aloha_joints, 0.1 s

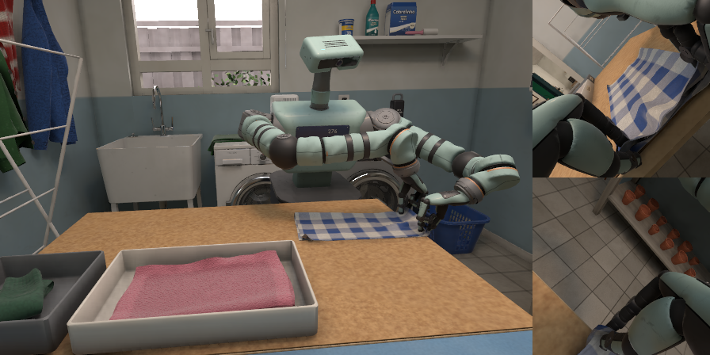R joints 100 13 -66 77 109 -90 19, 463 159 835, 0 -27 -96, -1 96 -27, 0, tips 12 26 105, 15 37 103, 5 38 53. L joints 63 52 -32 82 139 -88 -37, 572 146 833, -2 -32 -95, 4 95 -32, 0, tips 13 -30 105, 14 -45 106, 5 -36 62. Torso joints 130. Base. Camera 1272 -292 1161, -96 8 -25, 9 100 -2
[1.105, 0.904, -0.559, 1.434, 2.434, -1.543, -0.647, 0.00, 0.013, -0.030, 0.105, 0.014, -0.045, 0.106, 0.005, -0.036, 0.062, 1.748, 0.223, -1.144, 1.350, 1.911, -1.566, 0.333, 0.00, 0.012, 0.026, 0.105, 0.015, 0.037, 0.103, 0.005, 0.038, 0.053, 0.130, 0.000, 0.000, 0.000]

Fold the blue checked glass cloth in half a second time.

[1.139, 0.915, -0.590, 1.448, 2.402, -1.553, -0.601, 0.00, 0.013, -0.036, 0.105, 0.015, -0.040, 0.105, 0.006, -0.036, 0.063, 1.749, 0.222, -1.143, 1.350, 1.911, -1.567, 0.333, 0.01, 0.015, 0.051, 0.095, 0.018, 0.021, 0.094, 0.005, 0.038, 0.053, 0.130, 0.000, 0.000, 0.000]
